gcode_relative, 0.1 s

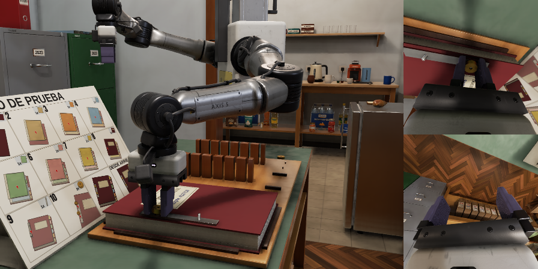R 508 101 330, 0 0 -100, 0 100 0, 94. L 391 754 68, 0 -1 -100, 90 -44 1, 22. Base. Camera 427 1434 340, -17 -97 -20, -99 17 0

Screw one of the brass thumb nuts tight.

T2 G91 G1 X0.0 Y0.0 Z0.0 A0.2 B0.1 C-0.6 S37.3
